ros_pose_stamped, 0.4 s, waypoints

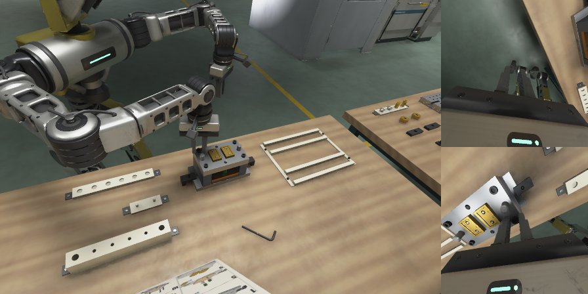R 441 6 109, 0 0 -100, -86 -51 0, 19. L 380 270 157, 0 0 -100, 6 -100 0, 19. Base. Camera 696 -438 627, -27 66 -70, 89 45 8
right_pose: {position: {x: 0.4414, y: 0.0062, z: 0.1085}, orientation: {x: 0.870, y: -0.493, z: 0.001, w: 0.001}}
right_gripper: {position: 0.0188}
left_pose: {position: {x: 0.3799, y: 0.2696, z: 0.1568}, orientation: {x: -1.000, y: -0.030, z: -0.001, w: 0.002}}
left_gripper: {position: 0.0187}
base: {forward: 0.0000, left: 0.0000, turn_left: 0.000}

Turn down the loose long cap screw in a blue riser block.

right_pose: {position: {x: 0.4413, y: 0.0061, z: 0.1085}, orientation: {x: 1.000, y: -0.025, z: 0.002, w: 0.000}}
